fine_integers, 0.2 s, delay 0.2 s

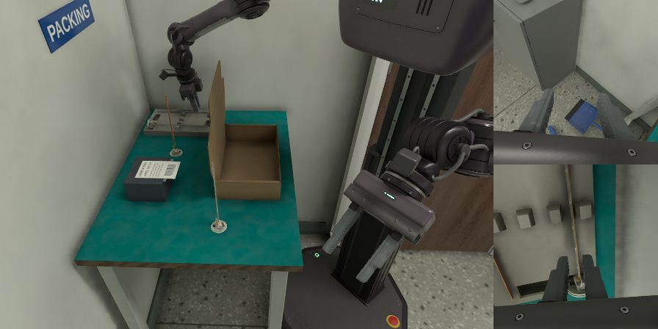R 148 -704 58, -21 -4 -98, -68 -72 17, 16. L 406 167 278, 77 0 -64, 0 -100 0, 50. Base. Camera 689 295 685, -48 -61 -64, -78 62 -1
14783,-70369,5828,27988,-11308,-2722,1594,40551,16702,27838,28468,21,13271,5020,0,0,0

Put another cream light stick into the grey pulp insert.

16708,-66331,9272,28102,-14242,-2540,2395,40460,16776,27856,28467,21,13274,5020,-5,11,-2
